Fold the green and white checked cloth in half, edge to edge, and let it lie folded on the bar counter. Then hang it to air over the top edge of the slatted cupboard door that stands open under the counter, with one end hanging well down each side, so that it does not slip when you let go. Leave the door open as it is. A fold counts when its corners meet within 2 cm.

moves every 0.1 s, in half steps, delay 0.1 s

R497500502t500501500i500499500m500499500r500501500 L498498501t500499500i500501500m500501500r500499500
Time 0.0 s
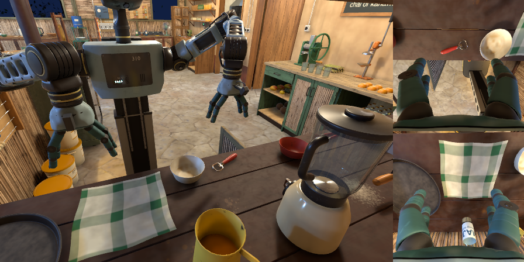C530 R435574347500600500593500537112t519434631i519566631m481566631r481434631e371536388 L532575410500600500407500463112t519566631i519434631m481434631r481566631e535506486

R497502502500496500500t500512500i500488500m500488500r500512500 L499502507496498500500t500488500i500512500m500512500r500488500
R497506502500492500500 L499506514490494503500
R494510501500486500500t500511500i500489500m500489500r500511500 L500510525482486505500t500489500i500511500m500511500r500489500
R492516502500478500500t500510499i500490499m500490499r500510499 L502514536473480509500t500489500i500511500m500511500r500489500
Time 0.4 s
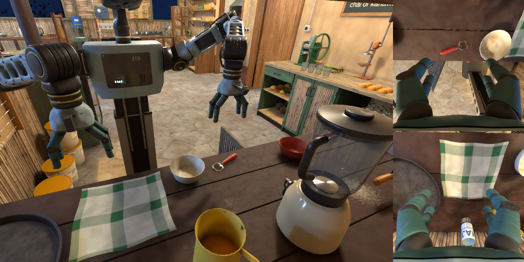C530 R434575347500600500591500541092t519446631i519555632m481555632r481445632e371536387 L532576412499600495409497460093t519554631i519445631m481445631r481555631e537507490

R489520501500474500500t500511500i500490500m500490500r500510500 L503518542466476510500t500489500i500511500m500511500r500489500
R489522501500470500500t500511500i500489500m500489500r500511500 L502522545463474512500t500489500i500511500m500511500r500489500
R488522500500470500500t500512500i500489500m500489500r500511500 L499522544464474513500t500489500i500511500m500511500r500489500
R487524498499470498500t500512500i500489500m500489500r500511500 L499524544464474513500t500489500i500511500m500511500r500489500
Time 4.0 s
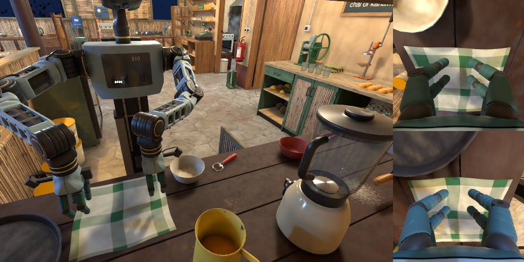C530 R421618345500600500465500594034t519475631i519525631m481525631r481475631e359554389 L472618365500600500535500406033t519525631i519475631m481475631r481525631e495567438

hold
hold
R502498503 L501498506
R503496505 L502498508
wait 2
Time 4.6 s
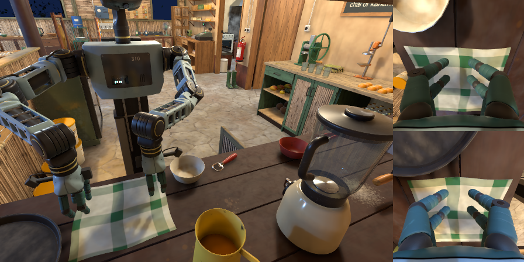C530 R421618345500600500465500594034t519475631i519525631m481525631r481475631e359554389 L472618365500600500535500406033t519525631i519475631m481475631r481525631e496567438

hold
R499502503 L502500503
R502520503 L503518505
R502540503 L506540506
R504556503 L507556505
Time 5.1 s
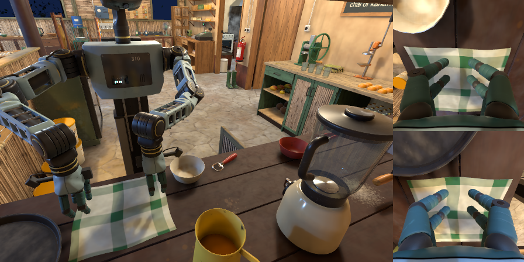C530 R421620345500600501466499594034t519475631i519525631m481525631r481475631e359555389 L472620365500600500535500406033t519525631i519475631m481475631r481525631e496568438

R504560503 L507562505
R502554503 L506554506
R500540504 L503540505
R500522504 L500522504
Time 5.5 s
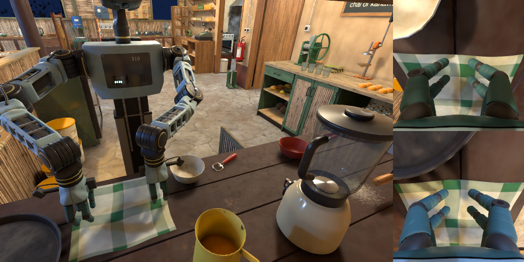C530 R422630345500600501465499594034t519475631i519525631m481525631r481475631e361559389 L473630366500600501535501406033t519525631i519475631m481475631r481525631e495571439

L500510504
R499506503
R501506502500498500500
Li500499500m500499500
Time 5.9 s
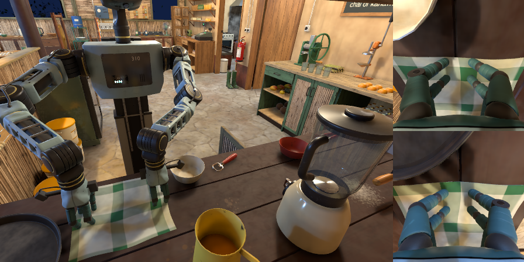C530 R422631345500600500465500594034t519475631i519525631m481525631r481475631e362559390 L473631366500600500535500406033t519525631i519476631m481476631r481525631e495571439

hold
Rt500505500i500495500m500495500r500505500 Lt500496500i500505500m500505500r500495500
R500504500 L501504502i500504500
Rt500505500i500495500m500495500r500505500 Lt500496500i500504500r500495500
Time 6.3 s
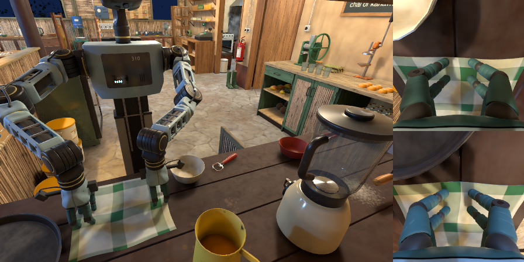C530 R422631345500600500465500594031t519477631i519524631m481523631r481476631e362559390 L473631366500600500535500406030t519523631i519477631m481477631r481524631e495571439

Rt500505500i500495500m500495500r500505500 Lt500496500i500504500m500505500r500495500
R499502503t500505500i500495500m500495500r500505500 Lt500496500i500504500m500505500r500495500
Rt500505500i500495500m500495500r500505500 Lt500496500i500504500m500505500r500495500
Rt500505500i500495500m500495500r500505500 Lt500496500i500504500m500505500r500495500
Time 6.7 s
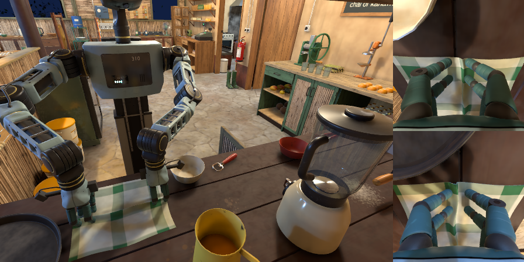C530 R422631345500600500465500594019t519482631i519518631m481518631r481482631e362559390 L473631366500600500535500406021t519518631i519481631m481482631r481519631e495571439

Rt500505500i500495500m500495500r500505500 Lt500496500i500504500m500505500r500495500
Rt500505500i500495500m500495500r500505500 Lt500496500i500504500m500505500r500496500
Rt500505500i500495500m500495500r500505500 Lt500496500i500504500m500504500r500496500
Rt500505500i500495500m500495500r500505500 Lt500496500i500504500m500504500r500496500
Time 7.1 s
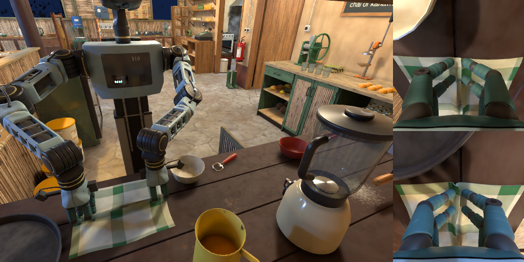C530 R422631345500600500465500594007t519489631i519512631m481512631r481488631e362559390 L473631366500600500535500406011t519513631i519486630m481488631r481513631e495571439

Rt500505500i500495500m500495500r500505500 Lt500496500m500504500r500496500
Rt500505500i500495500m500495500r500505500 Lt500496500i500498500m500504500r500496500
Rt500505500i500495500m500494500r500505500 Lt500496500m500504500r500496500
Rt500506500i500494500m500494500r500505500 Lt500496500m500504500r500496500
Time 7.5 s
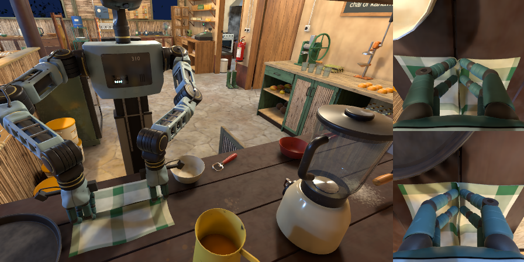C530 R422631345500600500465500594001t519493632i519509632m481509631r481492631e361559390 L473631366500600500535500406005t519509631i519488630m481492631r481510631e495571439

Rt500501499i500499499m500493499r500506499 Lt500496501i500498501m500504501r500496501
Rm500492499r500507499 Lt500496500m500504500r500501500
Rt500509496i500488495m500489495r500511495 Lt500496500i500499501m500505500
Rt500521490i500471484m500472483r500528483 Lt500498500i500501500m500503499r500497499
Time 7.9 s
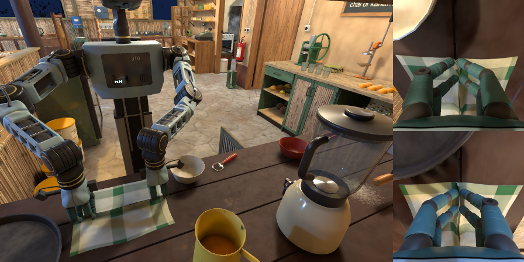C530 R422630345500600500465500594000t519493632i519509632m481508633r481492633e361559390 L473631366500600500535500406003t519504631i519485631m481494632r481510631e495571439

Rt500530481i500459469m500459467r500541467 L501504502t500488494i500519492m500520489r500478490
Rt500533476i500455461m500456460r500544460 Lt500478485i500534478m500534474r500463475
Ri500455462r500544461 Lt500472478i500542467m500542462r500456463
Li500541468
hold
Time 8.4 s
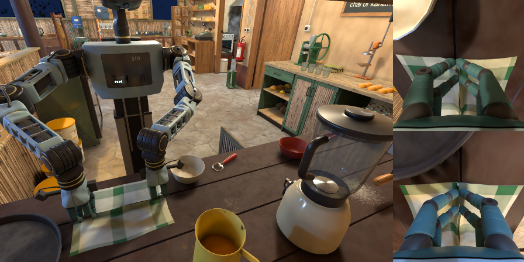C530 R422631345500600500465500594000t519494632i519509632m481507632r481493632e361559390 L473631366500600500535500406000t518502630i519488630m481495631r481508631e495571439

Lt500473480
hold
R500492500498500501500 L501490502499500498500
R500476500497500499500 L501474502496500497500
R500450500494500497500 L501448502494500497500
R502426499488500495500 L503426501489500497500m500540464r500460465
R503410496485500494500m500457461 L503412498485500494500
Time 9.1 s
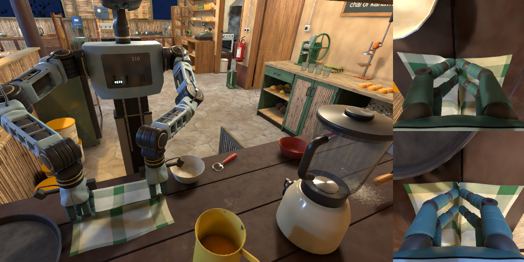C530 R422628344501600499465501594000t519494632i519509632m481507632r481493632e360558389 L473628365501600498535498406000t518502630i519488630m481496631r481505630e497571440

R504404491480500493500 L505406493482500492500e521480500
R508402486479500491500 L506402485479500491500
R508406482476500490500 L509404483476500490500
R507420484480500493500 L507420484479500491500
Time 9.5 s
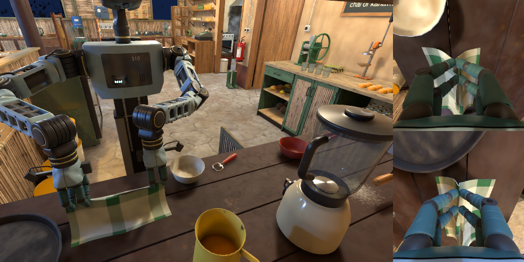C530 R423610342505599486465515593000t519494632i519509632m481507632r481493632e354550389 L474610363505599487534486407000t518502630i519488630m481496631r481505630e502567440

R506438490485500494500 L508438489483500494500
R504462495491500496500 L504464495
hold
hold
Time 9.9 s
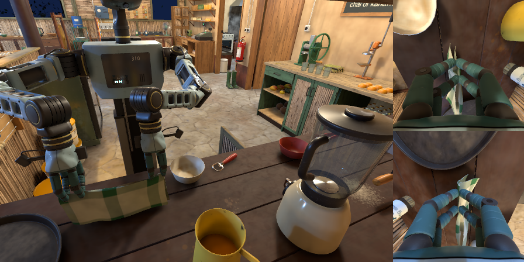C530 R424601340509597478466523591000t519494632i519509632m481507632r481493632e352548390 L475601361509597478534476409000t518502630i519488630m481496631r481505630e504565440

hold
L501500502i500537471
hold
hold
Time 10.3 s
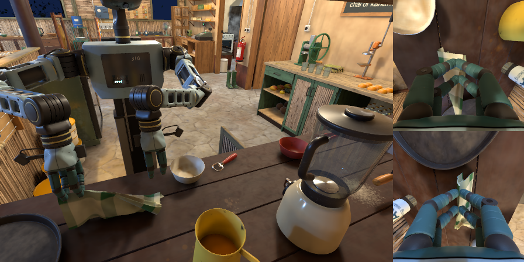C530 R424600340509597478466524591000t519494632i519509632m481507632r481493632e352548390 L475600360509597477534476409000t518500629i519491629m481496631r481505630e504565440

hold
hold
hold
Lt500476482i500536472m500539465r500461466
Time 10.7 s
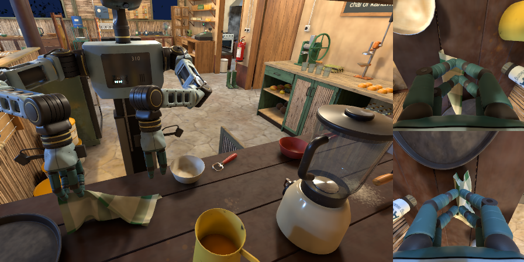C530 R424600340509597478466524591000t519494632i519509632m481507632r481493632e352548390 L475600360509597477534476409000t518500629i519491629m481496631r481505630e504564440

Lt500482487i500529480m500532474r500467475
Lt500488491i500521487m500525482r500475483
Lt500494495i500512493m500516489r500484489
Lt500500499i500502498m500507495r500493495
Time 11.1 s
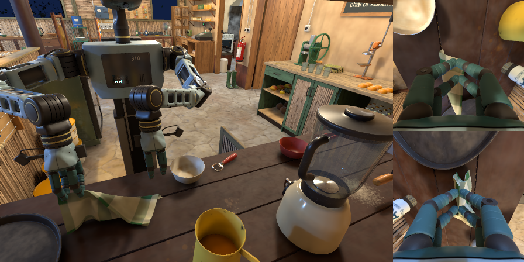C530 R424600340509597478466524591000t519494632i519509632m481507632r481493632e352548390 L475600360509597477534476409000t518502628i519491628m481496630r481506630e504565440

Lt500503501i500496501m500501499r500499499
Lt500503501i500496501m500501499r500499499
Lm500501499r500499499
Lt500504502i500495502m500497501r500504501
Lt500502502i500498502r500502501
Lr500502501
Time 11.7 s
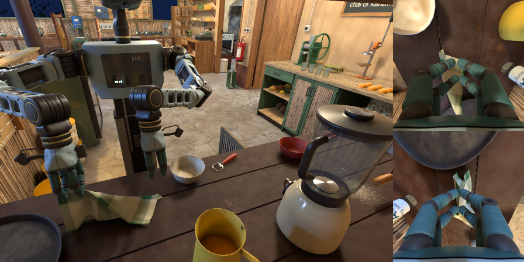C530 R424600340509597478466524591000t519494632i519509632m481507632r481493632e352548390 L475600360509597477534476409006t518507631i519485631m481492631r481510631e504565440

Lt500499501i500501501m500500501r500500501
Lt500498500i500503500m500501500r500499500
Li500504500m500502500r500498500
Li500504500m500499500r500502500
Li500504500r500502500
Li500504500
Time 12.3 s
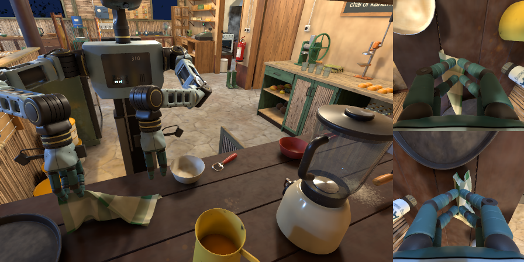C530 R424600340509597478466524591000t519494632i519509632m481507632r481493632e352548390 L475600360509597477534476409000t518505631i519489631m481493631r481510631e504565440

Lt500499500i500504500
Li500505500
Lt500493497i500510496m500510496r500491497
Lt500481489i500526484m500527484r500473485
Lt500484491i500522487m500523487r500478488
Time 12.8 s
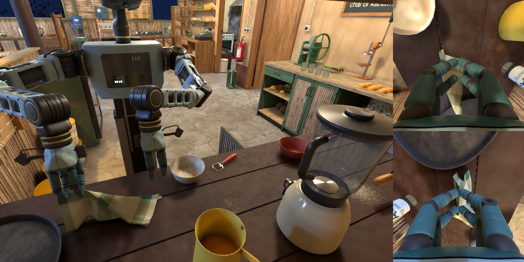C530 R424600340509597478466524591000t519494632i519509632m481507632r481493632e352548390 L475600360509597478534476409000t518505631i519493631m481495630r481508630e504565440

Lt500492496i500512494m500510495r500491495
Lt500498499i500503498m500501499r500500499
Lt500499499i500502498m500500499
hold
hold
hold
hold
Lr500498500
Lm500502500
hold
hold
Lm500503499
hold
Lr500497499
Lm500503499
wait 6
Lt500499499
Lm500503499
Li500503499
hold
hold
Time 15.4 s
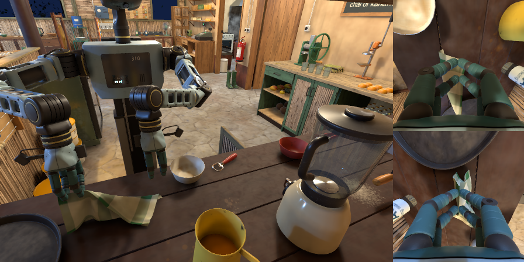C530 R424600340509597478466524591000t519493632i519508632m481507632r481493632e352548390 L475600360509597477534476409000t518505631i519492631m481495630r481508630e504565440

hold
hold
hold
hold
hold
Lt500498500
hold
hold
Lt500498499
hold
Lt500498499
hold
Li500504499
hold
hold
Li500504498
hold
hold
hold
hold
hold
Li500503499
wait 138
Li500504498
hold
hold
hold
hold
hold
hold
hold
hold
hold
Li500503499
hold
hold
hold
hold
hold
hold
hold
hold
hold
hold
hold
hold
hold
hold
hold
hold
hold
hold
hold
hold
hold
hold
hold
hold
hold
hold
hold
hold
hold
hold
hold
hold
hold
hold
hold
hold
hold
hold
hold
hold
hold
hold
Li500504499
hold
hold
Li500504498
hold
hold
hold
hold
hold
hold
hold
Li500503499
hold
hold
hold
hold
hold
hold
hold
hold
hold
hold
hold
hold
hold
hold
hold
hold
hold
hold
hold
hold
hold
hold
hold
hold
hold
hold
hold
hold
hold
hold
hold
hold
hold
hold
hold
hold
hold
hold
hold
hold
hold
hold
hold
hold
hold
hold
hold
hold
hold
hold
hold
hold
hold
hold
hold
hold
hold
hold
hold
hold
hold
hold
hold
hold
hold
hold
hold
hold
hold
hold
hold
hold
hold
hold
hold
hold
hold
hold
hold
hold
hold
hold
hold
hold
hold
hold
hold
hold
hold
hold
hold
hold
hold
hold
hold
hold
hold
hold
hold
hold
hold
hold
hold
hold
hold
hold
hold
hold
hold
hold
hold
hold
hold
hold
hold
hold
hold
hold
hold
hold
hold
hold
hold
hold
hold
hold
hold
hold
hold
hold
R506486506498500505500 L500496509499498507500
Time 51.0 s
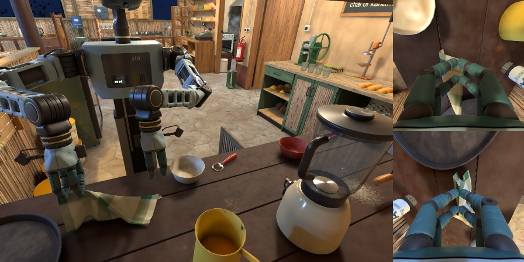C530 R424600340509597478466524591000t519493632i519508632m481507632r481493632e352548390 L475600360509597478534476409000t518505631i519492631m481495630r481508630e504565440

R510472510501500513500 L501492513500498516500t500505500i500497499m500497500r500503500
R520454516503498521500 L501488522500498528500t500519501i500484501m500483501r500515501
R528442521502496529500 L501484527498496538500t500527501i500475501m500473501r500524501
R533432525503496533500 L500482532498496545500t500525501i500476501m500475501r500523501
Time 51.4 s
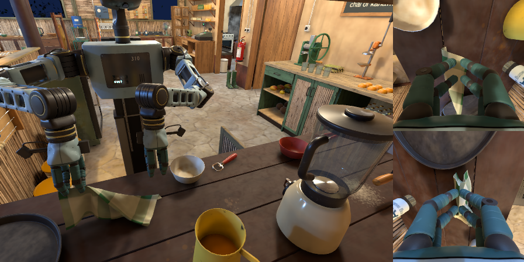C530 R426594341499598479463519591000t519494632i519508632m481507632r481493632e358544388 L474599363496597477538480410024t518520632i519480631m481483631r481519631e508567442

R534428527504496535500 L501482534499496547500t500515500m500483500r500515500
R532424528502496536500 L501482534499496547500t500506499i500493499
R532424528502494536500e595448506 L500482532496496546500
R531422531498494538500e596436515 L500484532495496544500
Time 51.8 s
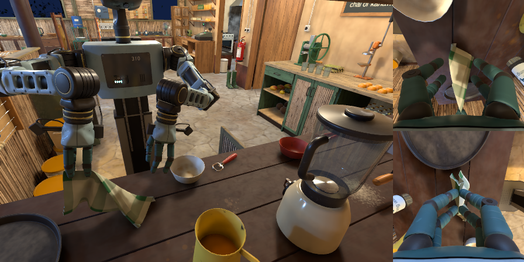C530 R431582345480596481457509590000t519494632i519509632m481506632r481492632e372537387 L474596368471593476544490411053t518535631i519466631m481466631r481534631e514573449

R532422532497494539500e594428525 L500484532495496544500t500499500
R530420533493494536500e589426532 L499486531493496541500e513544543
R528422533490494535500e583426541 L500486528489494538500i500501500
R523424533486494536500e577432546 L498488524487494535500
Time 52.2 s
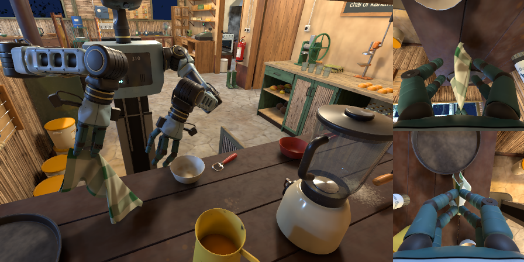C530 R436571349463590478453502588000t519494632i519509632m481506632r481492632e383528390 L473593372453584472548497412053t518534631i519465631m481466631r481534631e517578454

R520424532483492535500e572436551 L497490523487494530500
R520426532482492533500e570442555 L498492522486494528500
R520428532481492531500e565448558 L497492520485494527500
R515442526484494525500e553462548 L497494515488496520500
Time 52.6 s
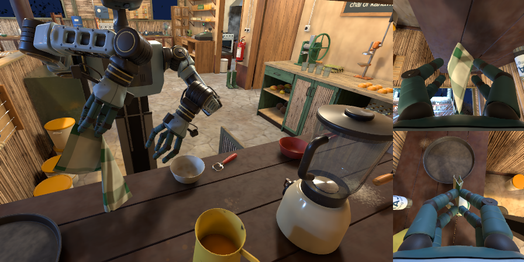C530 R440557355446577467449500586000t519494632i519509632m481506632r481492632e398514400 L473591376439570463552500414052t518534631i519466631m481466631r481534631e519587464

R509460520489496518500e538476536 L497494511492496514500
R501478511494498510500 L497496506
hold
hold
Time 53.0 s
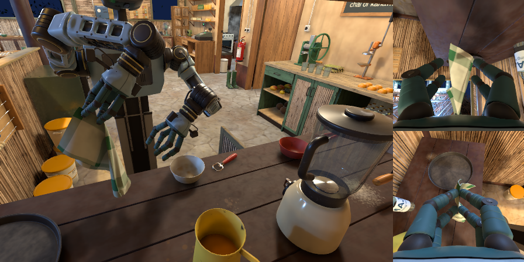C530 R441552357440571463447500585000t519494632i519509632m481506632r481492632e402511405 L473591377435565460553500415052t518534631i519466631m481466631r481534631e519589467

hold
hold
hold
hold
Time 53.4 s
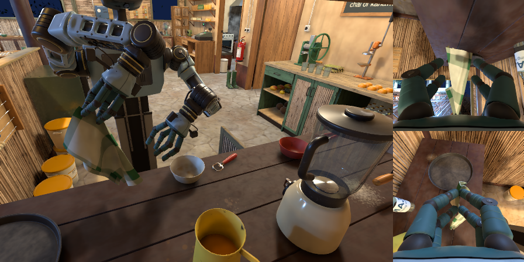C530 R441551357440571463447500585000t519494632i519509632m481506632r481492632e402510405 L473591377435565460553500415052t518534631i519466631m481466631r481534631e519589467

R497500502 L496498500
R494500501 L495498498
hold
hold
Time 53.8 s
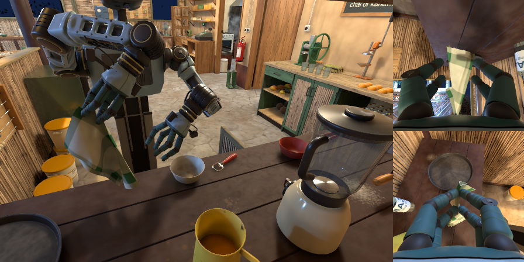C530 R441552357440571463447500585000t519494632i519509632m481506632r481492632e402510405 L473591377435565460553500415052t518534631i519466631m481466631r481534631e519589467

L497500502
hold
hold
R497500502
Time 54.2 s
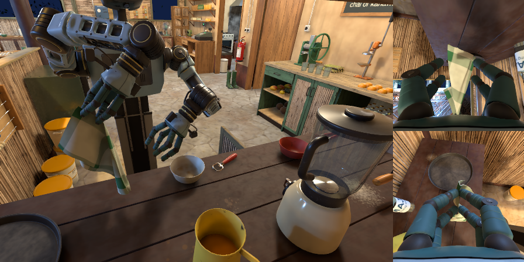C530 R441552357440571463447500585000t519494632i519509632m481506632r481492632e402510405 L473591377435565460553500415052t518534631i519466631m481466631r481534631e518589467

hold
hold
hold
hold
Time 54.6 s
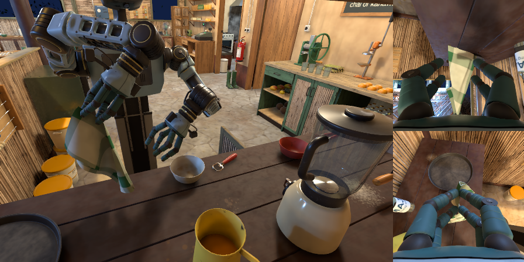C530 R441552357440571463447500585000t519494632i519509632m481506632r481492632e402510405 L472591377435565460553500415052t518534631i519466631m481466631r481534631e518589467

hold
hold
hold
hold
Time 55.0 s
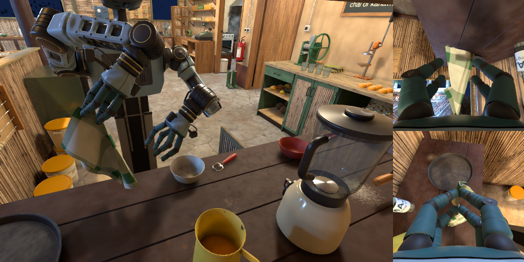C530 R441552357440571463447500585000t519494632i519509632m481506632r481492632e402510405 L473591377435565460553500415052t518534631i519466631m481466631r481534631e518589467

hold
hold
hold
hold
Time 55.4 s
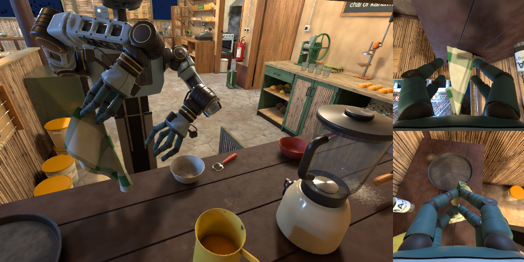C530 R441552357440571463447500585000t519494632i519509632m481506632r481492632e402510405 L473591377435565460553500415052t518534631i519466631m481466631r481534631e518589467

hold
hold
hold
hold
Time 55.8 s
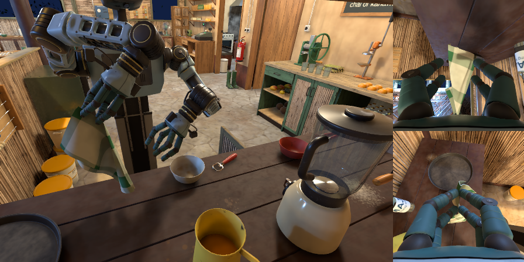C530 R441552357440571463447500585000t519494632i519509632m481506632r481492632e402510405 L473591377435565460553500415052t518534631i519466631m481466631r481534631e518589467

hold
hold
hold
hold
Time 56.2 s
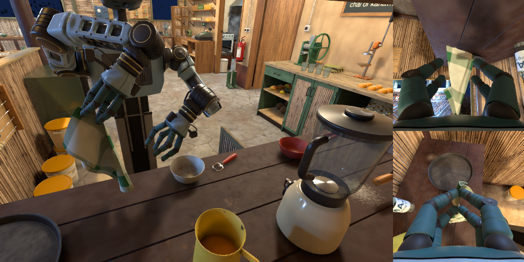C530 R441552357440571463447500585000t519494632i519509632m481506632r481492632e402510405 L473591377435565460553500415052t518534631i519466631m481466631r481534631e518589467

hold
hold
hold
hold
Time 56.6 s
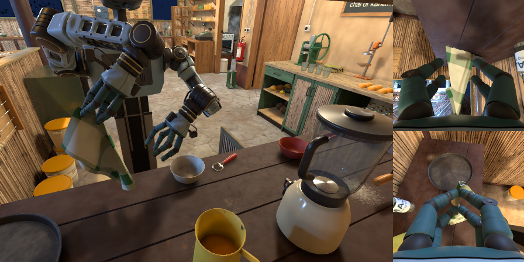C530 R441552357440571463447500585000t519494632i519509632m481506632r481492632e402510405 L473591377435565460553500415052t518534631i519466631m481466631r481534631e518589467

hold
hold
hold
hold
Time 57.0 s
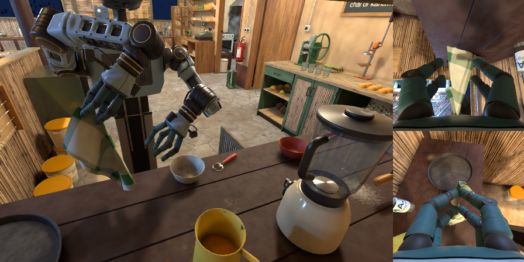C530 R441552357440571463447500585000t519494632i519509632m481506632r481492632e402510405 L473591377435565460553500415052t518534631i519466631m481466631r481534631e518589467

hold
hold
hold
hold
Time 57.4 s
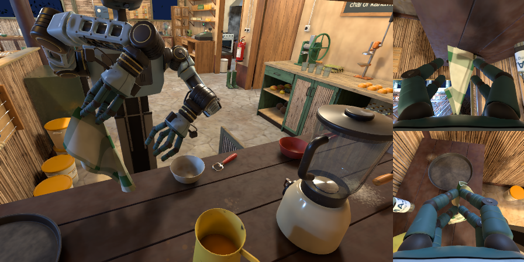C530 R441552357440571463447500585000t519494632i519509632m481506632r481492632e402510405 L473591377435565460553500415052t518534631i519466631m481466631r481534631e518589467

hold
hold
hold
hold
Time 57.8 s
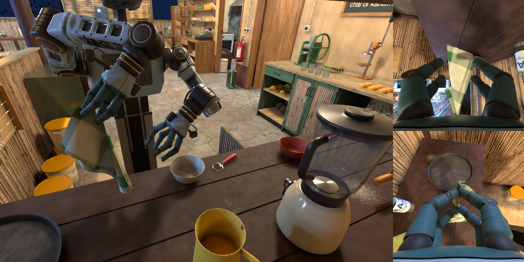C530 R441552357440571463447500585000t519494632i519509632m481506632r481492632e402510405 L473591377435565460553500415052t518534631i519466631m481466631r481534631e518589467

hold
hold
hold
hold
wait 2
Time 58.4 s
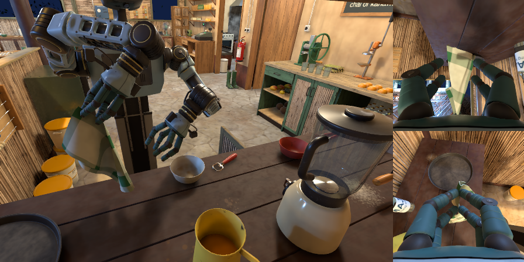C530 R441552357440571463447500585000t519494632i519509632m481506632r481492632e402510405 L473591377435565460553500415052t518534631i519466631m481466631r481534631e518589467

hold
hold
hold
hold
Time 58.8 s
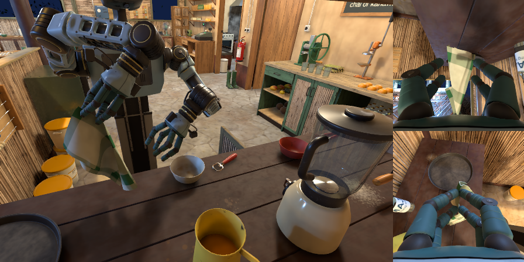C530 R441552357440571463447500585000t519494632i519509632m481506632r481492632e402510405 L473591377435565460553500415052t518534631i519466631m481466631r481534631e518589467

hold
hold
R497498504500494500500 L496500500499500503500
R497498504500488500500e493488504 L494502497496502505500
R496498505500480500500 L489506492495502507500
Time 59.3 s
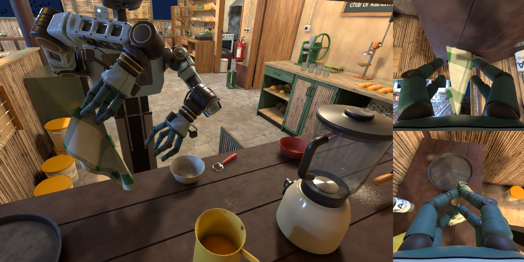C530 R441552357441571462446500584000t519494632i519509632m481506632r481492632e401509405 L472591377435564460553500415052t518534631i519466631m481466631r481534631e518589467

R495500503500472500500e475470505 L485510490492502511500
R495500503500468500500 L482512489492502511500
R495500503500464500500 L482514489492502514500
R496498505502464499500 L481514487492502514500
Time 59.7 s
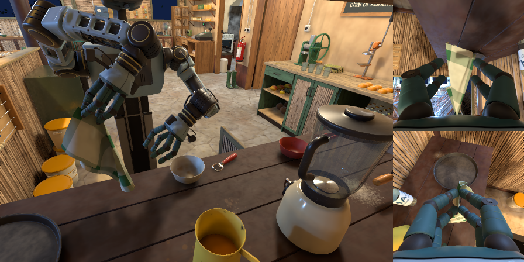C530 R441552357446570454435500576000t519494632i519508632m481506632r481492632e397505406 L470592375431559458552500414052t518534631i519466631m481466631r481534631e517591468

R495498503502464499500 L481514487492502514500
R495498503502464499500 L480514488491504512500
R495498503500464500500 L481514487491504512500
R496500505500462500500 L481514487491502512500
